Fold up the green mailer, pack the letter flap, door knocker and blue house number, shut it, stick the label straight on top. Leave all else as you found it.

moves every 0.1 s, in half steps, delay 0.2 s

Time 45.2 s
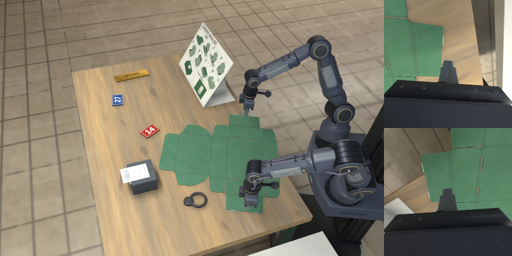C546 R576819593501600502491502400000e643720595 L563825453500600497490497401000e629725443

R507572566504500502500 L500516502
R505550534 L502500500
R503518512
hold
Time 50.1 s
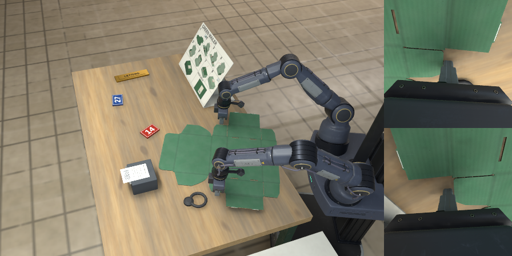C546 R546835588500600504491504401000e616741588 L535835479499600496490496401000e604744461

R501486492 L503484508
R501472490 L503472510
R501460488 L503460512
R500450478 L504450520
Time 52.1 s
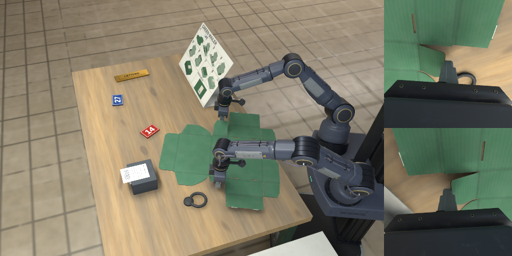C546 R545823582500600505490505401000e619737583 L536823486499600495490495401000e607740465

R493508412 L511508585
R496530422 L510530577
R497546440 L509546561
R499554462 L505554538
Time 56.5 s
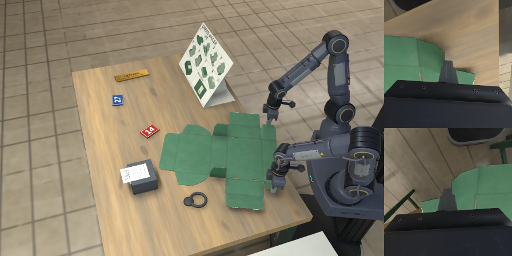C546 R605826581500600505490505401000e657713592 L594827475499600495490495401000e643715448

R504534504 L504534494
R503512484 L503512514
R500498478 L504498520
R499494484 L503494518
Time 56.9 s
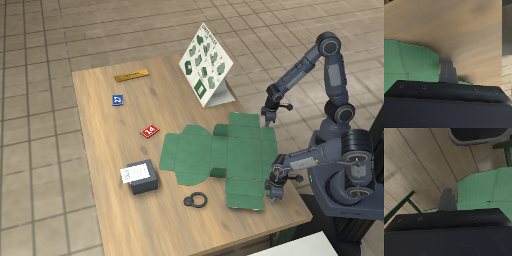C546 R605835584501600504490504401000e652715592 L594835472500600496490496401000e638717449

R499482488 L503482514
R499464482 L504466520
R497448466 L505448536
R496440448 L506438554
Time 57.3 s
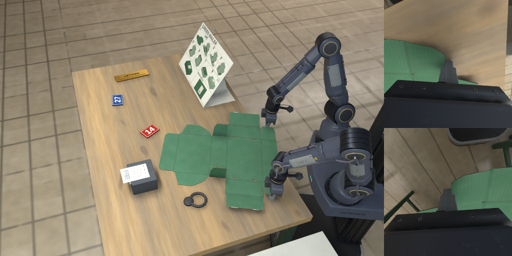C546 R605833582501600505490505401000e654714591 L594833475500600495490495401000e640716449

R494446428 L508446574
R493462414 L509464586
R493490408 L509490592
R493508412 L509506588
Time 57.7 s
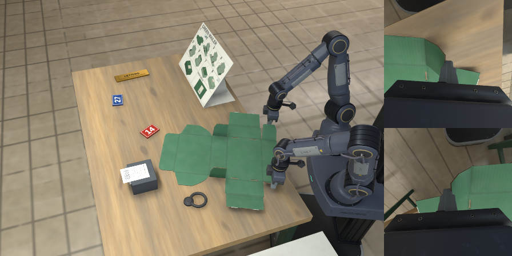C546 R604821571500600505491505401000e659712589 L596821486499600495490495401000e644714452

R494530422 L510530577
R495546438 L509546561
R499554460 L505552538
R500550478 L504550522
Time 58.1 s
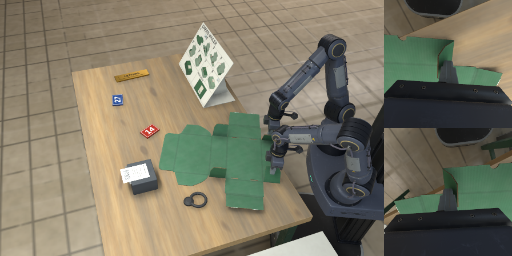C546 R602825554501600505490505401000e649713580 L597825503499600495490495401000e636716462

R501532490 L503532510
R502506500 L502508500
R503474512 L501476488
R504450526 L500450474
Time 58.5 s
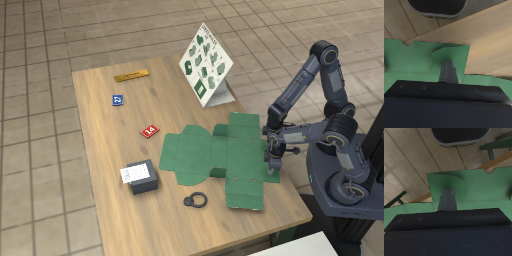C546 R602833550500600505490505401000e644715577 L597833507499600495490495401000e631718466

R506440546 L498440454
R503448562 L495448438
R480466570 L495468432500504500500
R449482562500500500540 L495486436500512500540
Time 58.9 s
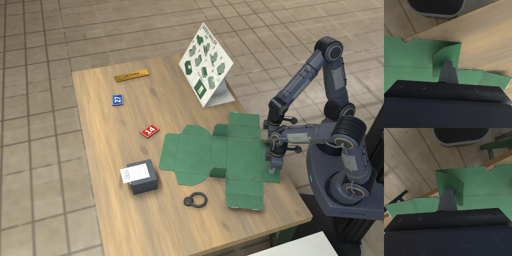C546 R602824556500600504490504401000e654712585 L597824500499600496490496401000e640714457

R423498520500500500540 L498500446500534498540
R412506473500500500540 L500502456502560498540
R422516426500500500540 L505504463504578498540
R439524395498500500540 L506506469504584498540
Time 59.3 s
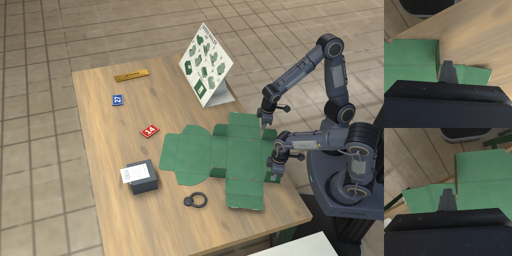C546 R591821565500600504491504401000e646715584 L596821488499600497473497404000e644714450

R450530378496500502540 L506508479502588498540
R454532379496500502540 L505512492502588500540
R452532377496500502540 L504516504502590500540
R455528387496500502540 L505520514500588500540
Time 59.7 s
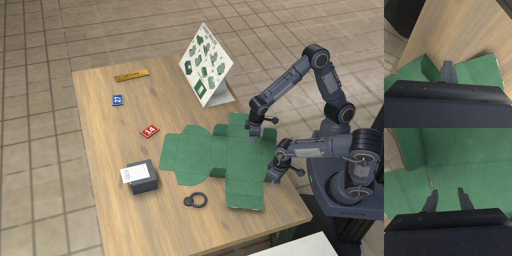C546 R577826544501600502490502400058e632723571 L597823482500600499423499436000e645715446

R472518428496500502528 L504520522500588500540
R492506473 L504520522500582500540
L503512516498552500540
L502504506498520500534
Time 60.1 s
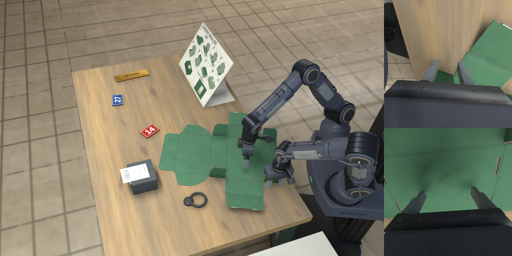C546 R570831525500600501490501400108e625729561 L597827485500600500400500494057e640717445

L502498502
hold
hold
hold
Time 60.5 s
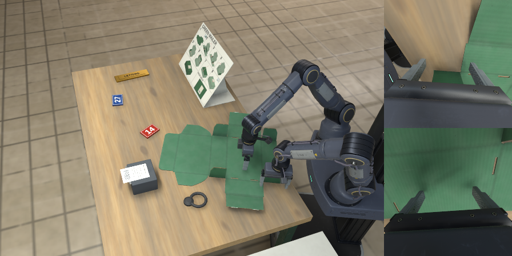C546 R570831525500600500490500400108e625729561 L597828486500600500401500510098e639717445

hold
R500498502
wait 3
R504512502 L507498534e485506507
R504526502 L507498562
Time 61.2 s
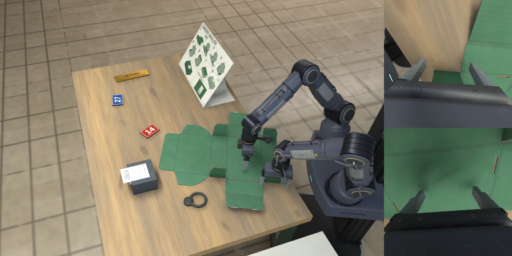C546 R570831525500600500490500400108e625729561 L597828486500600500400500510098e639717445

R502530504 L494498553
R502526502 L480494526
R502526500 L476480506
R502532500 L478468502
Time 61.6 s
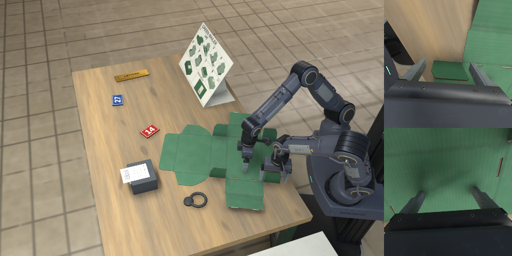C546 R570835525500600500490500400108e624731560 L597828495500600499400500510098e634719449

R502534502 L474462502
L468462505
L458464505
L448466506
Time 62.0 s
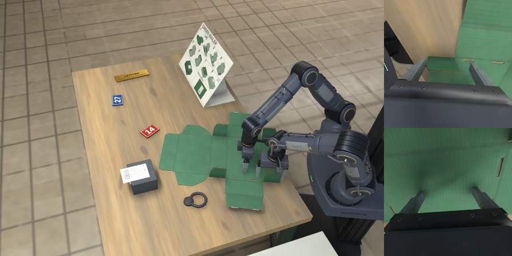C546 R570835525499600500490500400108e623731560 L592822495501600499400501510099e635719448

L438472507
L434480507
L430492506
L428502506
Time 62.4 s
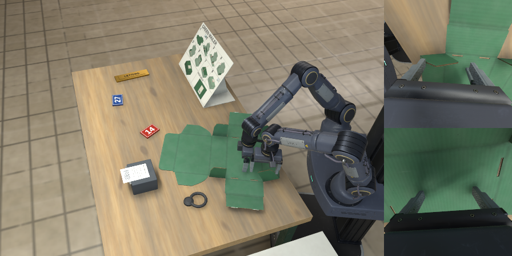C546 R570835525499600500490500400108e623731560 L583815497502600499400502510099e631721450

L432514505
R502532500 L438522507
R502520500 L458526505
R504502504500500500460 L480526502
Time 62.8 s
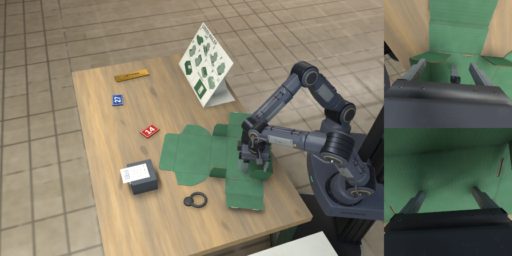C546 R570835525499600500490500400108e623731560 L570815498502600499400502510098e622726453

R518470521500500506460e526472524
R535434535501500512460
R548408528501500518500 L508512499500500504500
R555406510501500518500
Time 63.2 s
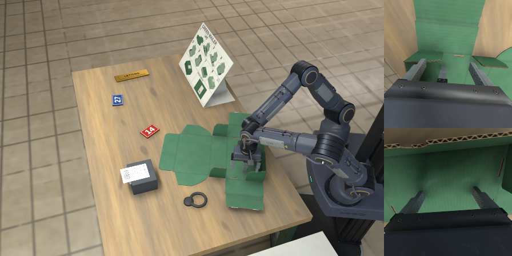C546 R572831528497600500490500400108e629725565 L564817498502600500400502510097e620727453

R555422486502500522470
R555444465504500526500
R555470439504500530500
R552488426504500530500
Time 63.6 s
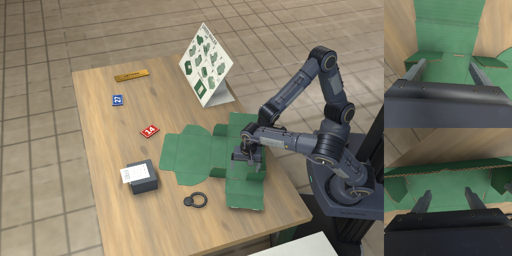C546 R582814528482598501490499400068e647714568 L565817498501600500400501510097e620727453

R534498447502500520500
hold
hold
hold
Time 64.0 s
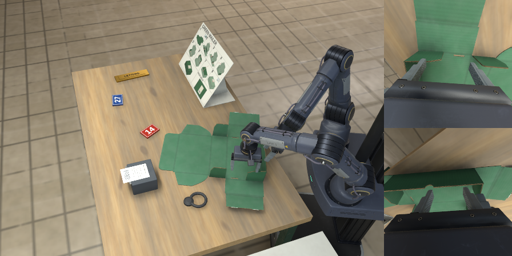C546 R591812517466594503490500400066e655711561 L565817498501600500400501510097e620727453

R502498500
hold
hold
hold
R504512496
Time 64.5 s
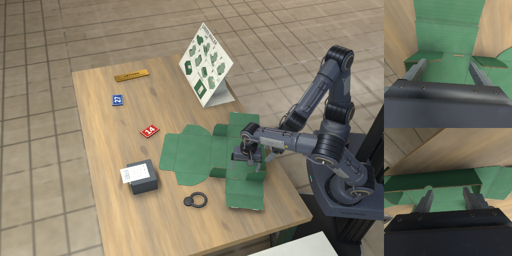C546 R591812517466594503490500400066e655711561 L565817498501600500400501510097e620727453

R505524490
R503530492
R502524498 L506510500
R496518502 L506492500
R490520503 L502476504
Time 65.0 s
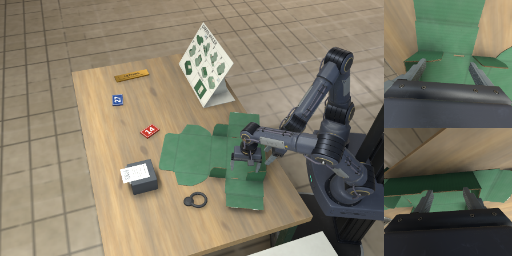C546 R591816515466594503490500400067e653712558 L565817498501600500400501510097e620727453

R490522503 L474476522
L447492540
R498522502 L433516542
L430530530
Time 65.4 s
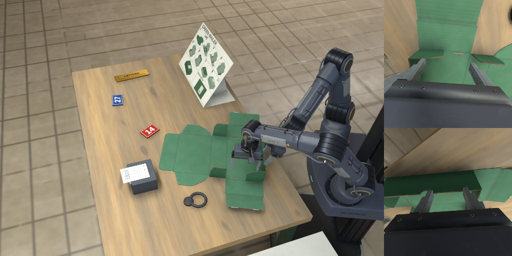C546 R590816515465594504490500400067e653712558 L562813501500600500400500510098e618729457

L431542516
L430550508
L432550505
L434548503
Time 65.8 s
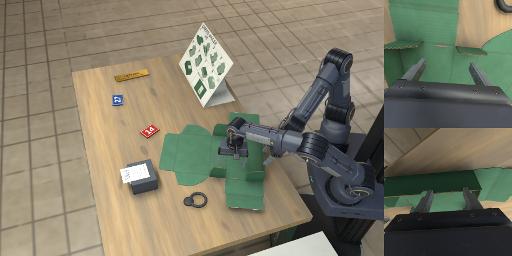C546 R590816515465594504490500400067e653712558 L548820507501600500400501510098e607740464

L460530497
L483512483
L497498468
L503498460
